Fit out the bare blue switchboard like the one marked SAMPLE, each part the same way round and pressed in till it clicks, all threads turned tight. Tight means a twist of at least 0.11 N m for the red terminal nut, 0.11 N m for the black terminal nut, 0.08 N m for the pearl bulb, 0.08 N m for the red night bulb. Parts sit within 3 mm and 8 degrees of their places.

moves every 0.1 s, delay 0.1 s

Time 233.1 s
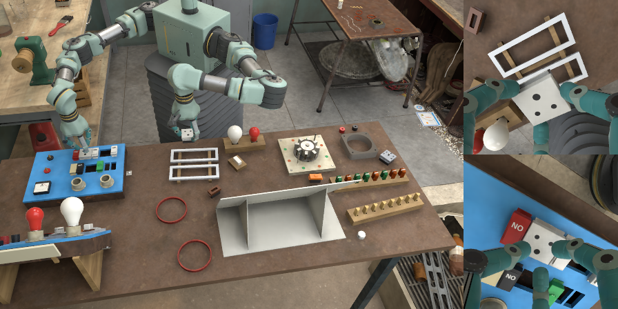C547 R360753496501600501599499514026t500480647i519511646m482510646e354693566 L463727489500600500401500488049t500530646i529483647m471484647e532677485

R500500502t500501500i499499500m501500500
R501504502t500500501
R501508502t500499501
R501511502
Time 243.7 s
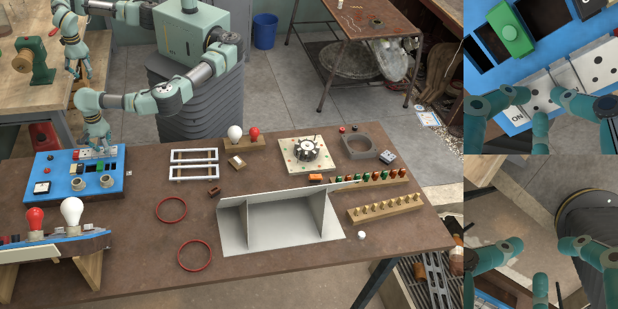C547 R347726577501600500594499535041t500471647i525514646m475514646e324680641 L377758498499600500401499485024t500520646i517490646m483489646e448694495

L502519500m500501501
L502519500501501499500i500501500m500501500
Lt500496499i494504498m505504498
Lt500492497i489507496m510507496
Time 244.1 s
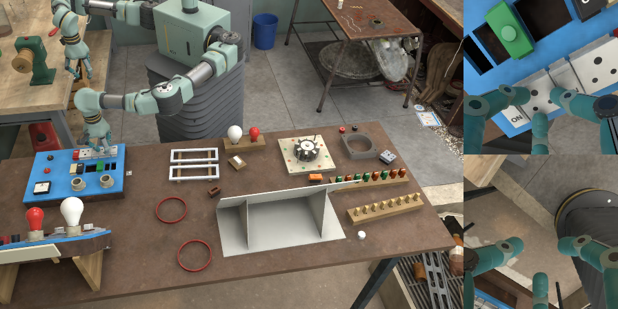C547 R347726577501600500594499535041t500471647i525514646m475514646e324680641 L377758498499600500401499485024t500519646i517489645m483489645e448694495

L503519501t500490496i487509494m513509494
hold
Li496503498m504503498
Lt500507505i511494506m490494506
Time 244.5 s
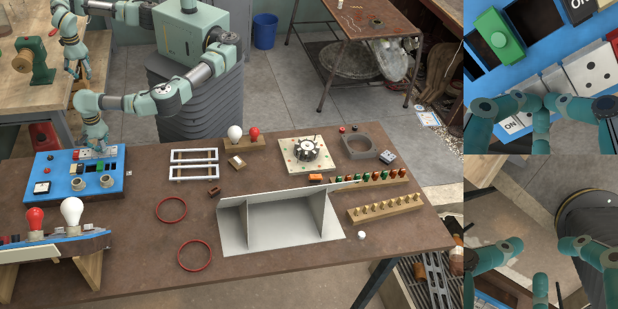C547 R346726577501600500594499535041t500471647i525514646m475514646e323680641 L375759498497600499401497486002t500512641i507497641m493497641e448695495

L510510502501498497500t500521507i519489506m482489506
L509503502501496497500t500524507i520488506m481488506
L511494499501494497500t500524506i520487505m480487505e502499499
L516482495501492498500t500522505i518487504m482488504e510491493
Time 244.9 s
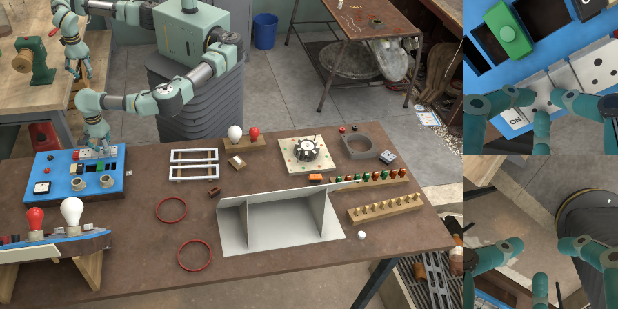C547 R347726577501600500594499535041t500471647i525514646m475514646e324680641 L378758499499600500402499483030t500525645i520490644m481490645e449694494

L530477488501491498500t500518504i514489503m485490503e526488484
L549477481500490499500i505496501m496497501e545488475
L567483476500489499500t500498500i496502500m504502500e561493469
L577489473500489499500t500489498i494505499m507504499e569498470
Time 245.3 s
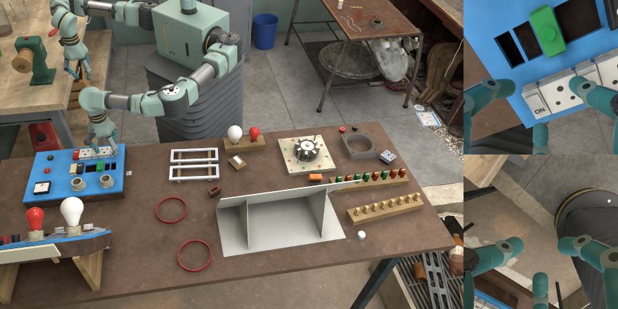C547 R346726576501600500594499535041t500471647i525514646m475514646e324680641 L389752493500600500404500473059t500541649i531481647m469482647e460691487

L580494471500489499500t500488498i494504499
L580497471501489499500
L580498471501489499500
L581498471501490499500
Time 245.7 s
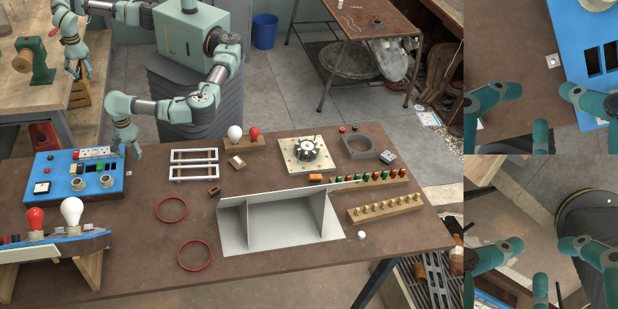C547 R347726576501600500594499535041t500471647i525514646m475514646e324680641 L413751484501600501408501462043t500530647i526485646m474485646e484691480

L581498471500490499500
L581497471500490499500
L581498471500489499500
L581498471500489499500
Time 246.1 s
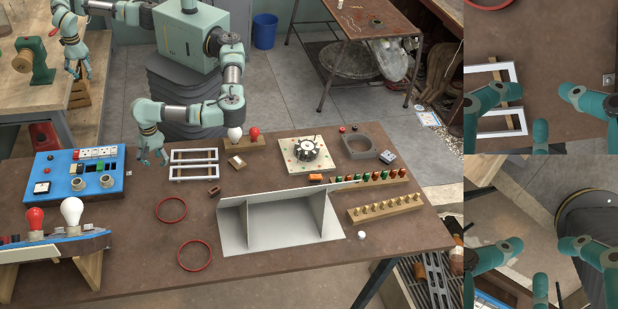C547 R347726576501600500594499535041t500471647i525514646m475514646e324680642 L438751475501600501412501452043t500530647i525485646m475485646e508691478

L581498471500489499500
L580497471500489499500
L580498471500489499500
L579498472500489499500
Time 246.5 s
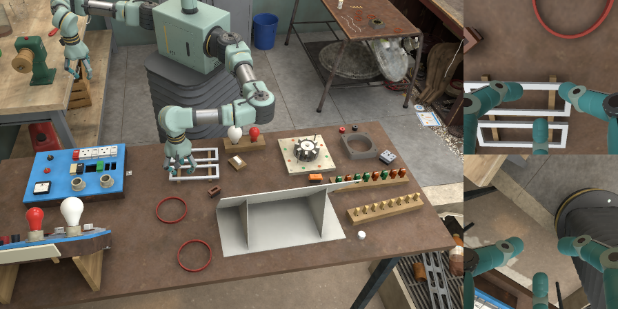C547 R347726576501600500594499535041t500471647i525514646m475514646e324680641 L463750465501600501419502442043t500530647i525485646m475485646e530690483

L573503474500491499500
L564511477500493499500
L548520483
L530526490
